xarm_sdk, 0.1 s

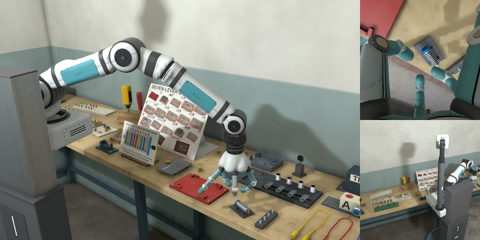R 277 -640 73, 0 1 -100, -47 -88 -1, 42, tips 0 -30 133, 113 -37 129, 17 23 133, -17 23 133, -113 -37 129. Base. Camera -734 -1103 750, 78 52 -35, 54 -84 -5
arm.set_servo_cartesian([277.4, -639.5, 73.4, -179.7, 0.3, -28.2])
arm.set_gripper_position(228)
arm.move_thumb(0.0, -29.7, 132.6)
arm.move_index(112.5, -36.7, 129.4)
arm.move_middle(16.8, 23.5, 132.5)
arm.move_ring(-17.0, 23.4, 132.9)
arm.move_little(-112.5, -36.7, 129.4)
base.move(0.0, 0.0, 0.0)

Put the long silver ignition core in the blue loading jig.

arm.set_servo_cartesian([279.9, -652.0, 44.2, -179.8, -0.2, -28.7])
arm.set_gripper_position(244)
arm.move_thumb(0.0, -30.1, 132.6)
arm.move_index(112.6, -36.7, 129.7)
arm.move_middle(17.5, 24.4, 132.7)
arm.move_ring(-17.7, 24.2, 132.9)
arm.move_little(-112.6, -36.7, 129.7)
base.move(0.0, 0.3, 0.0)
